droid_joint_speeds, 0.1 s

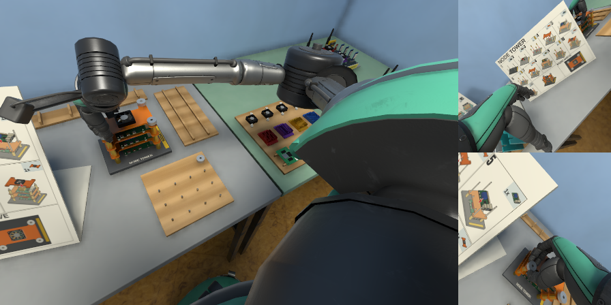R joints 72 49 -70 120 41 -84 68, 506 -125 120, 2 0 -100, 100 -4 2, 14, tips 14 32 124, 23 62 125, 6 60 125, -10 41 57, -22 41 52. L joints 59 116 -50 127 115 -48 -17, 383 371 214, 0 0 -100, -88 48 0, 96, tips 15 12 123, 21 -106 124, 4 -106 125, -13 -107 122, -28 -104 102. Torso joints 237. Base. Head -46 46. Camera 111 -58 483, 38 -50 -78, -71 -70 9

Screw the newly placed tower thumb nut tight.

[0.04, -0.60, 0.00, -0.39, -0.12, -1.15, 1.22, 1.00, -0.001, -0.011, 0.010, -0.001, 0.010, 0.010, 0.000, 0.011, 0.011, 0.001, 0.019, -0.009, 0.000, 0.000, 0.000, 0.00, 0.00, 0.01, 0.00, 0.00, 0.00, 0.01, 0.00, 0.000, 0.000, 0.000, 0.000, 0.000, 0.000, 0.000, 0.000, 0.000, 0.000, 0.000, 0.000, 0.000, 0.000, 0.000, -0.001, 0.000, 0.000, 0.00, 0.00, 0.00]
